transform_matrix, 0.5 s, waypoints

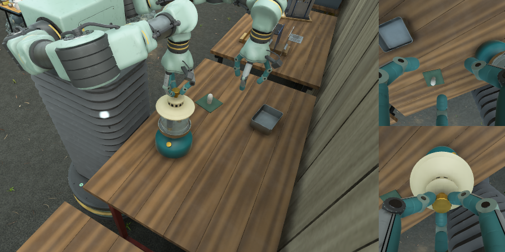R 415 -23 285, 0 0 -100, -94 -35 0, 22, tips 0 -18 146, 16 9 146, -18 9 146. L 601 139 302, 0 0 -100, 0 -100 0, 73, tips 0 44 146, 39 -22 146, -39 -22 147. Base. Camera 707 -574 790, -26 63 -73, 88 46 7
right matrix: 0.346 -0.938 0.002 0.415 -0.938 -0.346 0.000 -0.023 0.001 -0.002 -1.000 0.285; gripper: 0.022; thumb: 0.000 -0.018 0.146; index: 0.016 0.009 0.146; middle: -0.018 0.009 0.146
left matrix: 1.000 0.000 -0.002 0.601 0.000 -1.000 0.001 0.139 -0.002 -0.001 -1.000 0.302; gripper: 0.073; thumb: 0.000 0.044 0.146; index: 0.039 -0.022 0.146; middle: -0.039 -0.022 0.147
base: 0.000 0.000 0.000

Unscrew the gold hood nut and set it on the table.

right matrix: 0.996 0.092 0.000 0.414 0.092 -0.996 0.001 -0.023 0.000 -0.001 -1.000 0.286; gripper: 0.007; thumb: 0.000 -0.009 0.142; index: 0.005 0.001 0.140; middle: -0.006 0.005 0.141
left matrix: 1.000 0.000 -0.002 0.601 0.000 -1.000 0.001 0.140 -0.002 -0.001 -1.000 0.302; thumb: 0.000 0.045 0.146; middle: -0.039 -0.022 0.146
